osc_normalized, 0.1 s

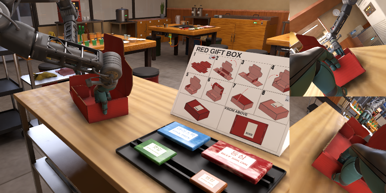R 221 -360 862, 8 0 -100, -26 97 -2, 5, tips 17 37 124, 23 58 123, 6 57 122, -10 44 55. L 141 -13 898, 15 -54 -83, -19 81 -56, 55, tips 15 -12 124, 24 -81 126, 7 -82 125, -10 -40 66. Base. Camera 156 -1242 1262, 23 90 -37, 97 -25 -1

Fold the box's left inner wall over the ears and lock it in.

[0.000, 0.000, 0.000, 0.000, 0.000, 0.000, 1.00, -0.003, -0.008, 0.003, 0.000, 0.000, 0.000, 0.000, 0.000, 0.000, 0.000, 0.000, 0.000, 0.026, -0.101, 0.025, -0.029, -0.006, -0.001, -0.14, 0.000, 0.000, 0.000, 0.000, 0.000, 0.000, 0.000, 0.000, 0.000, 0.000, 0.000, 0.000, 0.000, 0.000, 0.000]
